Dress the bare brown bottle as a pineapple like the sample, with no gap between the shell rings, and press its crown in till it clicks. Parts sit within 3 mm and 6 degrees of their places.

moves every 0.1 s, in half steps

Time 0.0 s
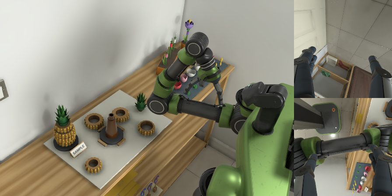C542 R575712494500600500410500544126t500425646i512574647m488574647e534737512 L419821323455588484582533453126t500575645i512426647m488426647e510793362

R503500501 L503498501
R503496501 L503494501
R503488501e500492500 L503486501e498488501
R503476501e500478500 L502474499e498474501
R503462501e500466500 L500458500e498458501
R504448502e500452500 L503446501e498448501
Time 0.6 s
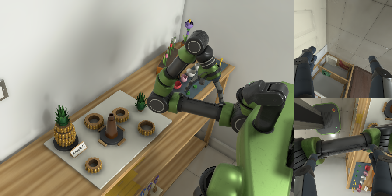C542 R575709494500600500410500544126t500425646i512574647m488574647e534734512 L419818323455588484582533453126t500575645i512426647m488426647e510790361

R504436502e500440500 L503434501e496440500
R504430502e498434501 L503428501e496438500
R503434501e500436500 L501430502e496438500
R503438501e500442500 L501436502e497440499
R503442501e500444500 L503438501e498442501
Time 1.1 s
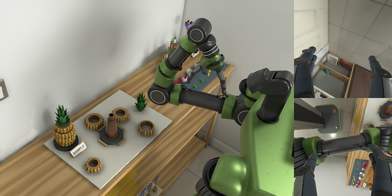C542 R575697494500600500410500544126t500425646i512574647m488574647e534721512 L419807323455588484582533453126t500575645i512426647m488426647e509779361

R503444501e500448500 L503442501e498442501
R504444500e500446500 L503440501e498442501
R504442500e500446500 L503440501e498442501
R503444501e500446500 L503442501e498442501
R503442501e500446500 L503442501e498442501
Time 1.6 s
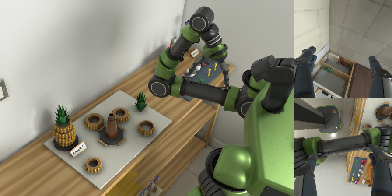C542 R575685494500600500410500544126t500425646i512574647m488574647e534710512 L419794323455588484582533453126t500575645i512426647m488426647e509768361

R504442502e500446500 L503442501e498442501
R504442502e500446500 L503440501e498442501
R504444502e501448502 L503442501e498442501
R503444501e500448500 L503440501e498442501
R503446501e500448500 L503442501e498442501
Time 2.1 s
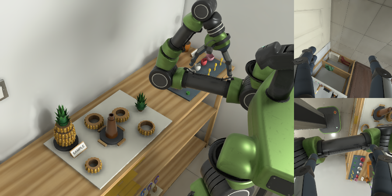C542 R575674494500600500410500544126t500425646i512574647m488574647e534699512 L419783323455588484582533453126t500575645i512426647m488426647e509757361

R503446501e500448500 L503442501e498442501
R504444500e500448500 L503442501e498442501
R506448501e500452500 L501446502e498442501
R506456501e502460499 L501454502e501444502
R504470502 L503468501e501458502
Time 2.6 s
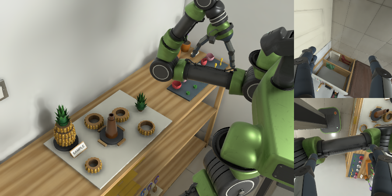C542 R575664494500600500410500544126t500425646i512574647m488574647e534689512 L419773323455588484582533453126t500575645i512426647m488426647e509746361

hold
hold
hold
hold
R501506497492506502500t500506500i500494500m500494500
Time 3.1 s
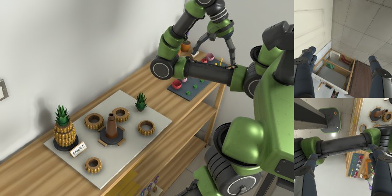C542 R575662494500600500410500544126t500425646i512574647m488574647e534687512 L419771323455588484582533453126t500575645i512426647m488426647e510743362

R500514496486514504500t500510500i500493500m500493500
R494524494476522507500t500512504i500491503m500491503
R488532496471528511500t500501499i500499499m500499499
R482538497468532513500t500502499i500497499m500497499
R476542499465534512500t500499498i500499499m500499499
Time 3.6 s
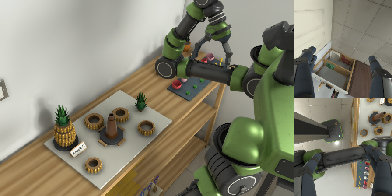C542 R572667492494599484419504558113t500435646i512565647m488565647e540694522 L419771323455588484582533453126t500575645i512426647m488426647e510743362

R471544499465536512500t500502499i500497499m500497499
R467548499466536514500t500514502i500489502m500489502
R463550501466536514500t500533501i500475502m500475502
R462552503466536514500t500505501i500496501m500496501
R458554505466538514500t500490498i500507498m500507498
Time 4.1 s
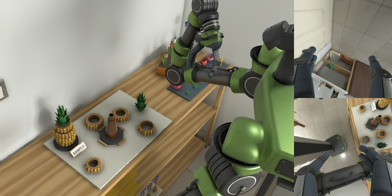C542 R564677492480592465434513574080t500453648i512550649m488550649e554711532 L419771323455588484582533453126t500575645i512426647m488426647e510743361

R455556504469538514500
R451560504470538516500t500489498
R446562508470538516500
R442568510471538518500
R438574514472540520500
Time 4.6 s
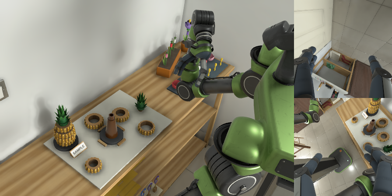C542 R553689493460580455452524585107t500437646i512561646m488561646e569732531 L419771323455588484582533453126t500575645i512426647m488426647e510743361

R435582517476542522500
R432590519480542522500
R429602522485544521500
R430614524488544519500
R434624527496542517500
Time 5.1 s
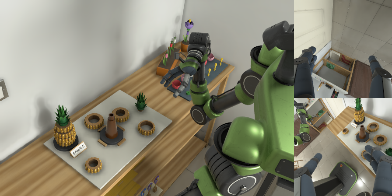C542 R538708497438567460474530592107t500437646i512562646m488562646e587754515 L419771323455588484582533453126t500575645i512426647m488426647e510743361

R442630528501540513500
R447632528506538510500
R452634529510536508500
R455636530515534505500
R459636532519532505500
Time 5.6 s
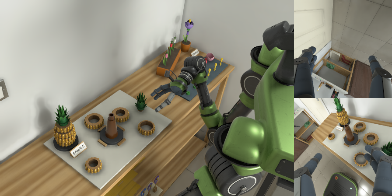C542 R527733503426564480496525597107t500437646i512562646m488562646e606766492 L419771323455588484582533453126t500575645i512426647m488426647e510743361

R463638535524530501500
R468638536529526501500
R475636536531522500500
R481630533531518500500
R488614526527514498500
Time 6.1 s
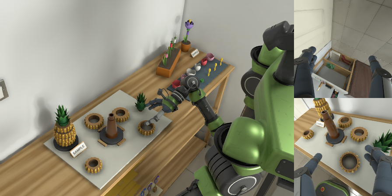C542 R521760510424565504511507599107t500437646i512562646m488562646e620768477 L419771323455588484582533453126t500575645i512426647m488426647e510743362

R494594518520510497500
R500562512
R501532506506502499500
hold
hold
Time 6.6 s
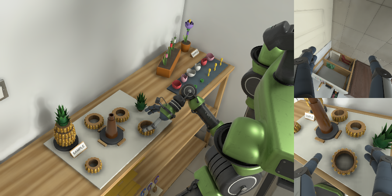C542 R521770512426566511514500599107t500437646i512562646m488562646e625768473 L419771323455588484582533453126t500575645i512426647m488426647e510743362

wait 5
R503498501
R504498502
hold
hold
R503498501
hold
hold
R509498499t500504500i500494500m500494500
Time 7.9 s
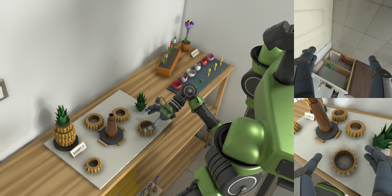C542 R521770512426566511514500599107t500437646i512562646m488562646e625768473 L419771323455588484582533453126t500575645i512426647m488426647e510743362

R514500501
R514512501t500504500i500494500m500494500
R510528501t500505500i500494500m500494500
R506544501i500494500m500494500
R503552501t500505500i500494500m500494500
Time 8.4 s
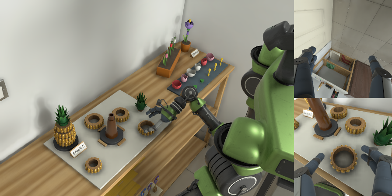C542 R522773512426566511514500599092t500444646i512553646m488553646e627768471 L419771323455588484582533453126t500575645i512426647m488426647e510743362

R503548501t500505500i500494500m500494500
R503536501t500505500i500494500m500494500
R503522501t500505500i500494500m500494500
R503512501t500505500i500494500m500494500
Rt500500499i500495500m500499500
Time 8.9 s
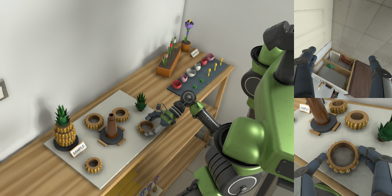C542 R522780512425566511514500599079t500449645i512545646m488546646e629767470 L419771323455588484582533453126t500575645i512426647m488426647e510743362

R503500501t500503500i500498500m500497500
R503482501t500509500i500495500m500494500
R497460499t500515500i500491500m500490500
R483430496499500503500t500515500i500490500m500489500
R467408492t500515499i500490499m500485499
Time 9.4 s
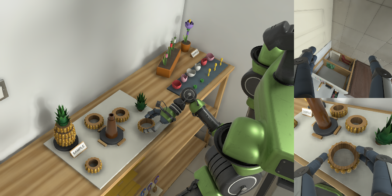C542 R522775512426566511514500599074t500453645i512540646m488547646e628768471 L419771323455588484582533453126t500575645i512426647m488426647e510743362

R447394486m500482499
R430386482500500504500t500514499
R419384479
R414384478500500504500
R406390473
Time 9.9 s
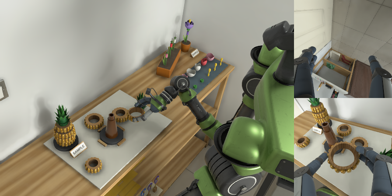C542 R508754509424564511515500599073t500453645i512540646m488547647e613768482 L419771323455588484582533453126t500575645i512426647m488426647e510743362

R399400470
R391426464
R390454462499500498500
R401484462
R422500468
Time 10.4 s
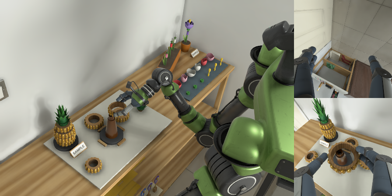C542 R486741502425565511515500599073t500453645i512540646m488547647e591763489 L419771323455588484582533453126t500575645i512426647m488426647e510743362

R451506478499500498500
hold
hold
R500500500
hold
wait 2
